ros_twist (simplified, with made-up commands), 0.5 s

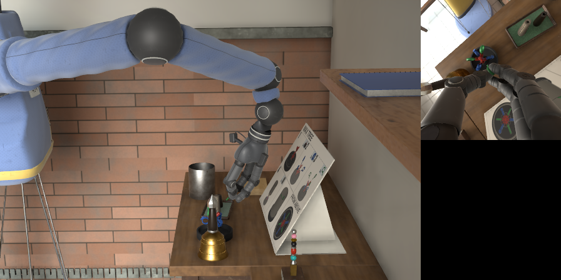R 727 -264 130, -33 17 -93, 74 66 -14, 0, tips 0 -7 175, 15 5 177, -15 5 177. Base. Camera 496 -1908 721, 10 96 -25, 99 -10 -1

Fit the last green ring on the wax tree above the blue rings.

twist: {linear: {x: -0.003, y: -0.013, z: -0.027}, angular: {x: -0.01, y: 0.02, z: -0.03}}
gripper: {position: 0.000}
thumb: {thumb_x: 0.000, thumb_y: 0.000, thumb_z: 0.000}
index: {index_x: 0.000, index_y: 0.000, index_z: 0.000}
middle: {middle_x: 0.000, middle_y: 0.000, middle_z: 0.000}
cmd_vel: {linear: {x: 0.000, y: 0.000}, angular: {z: 0.000}}
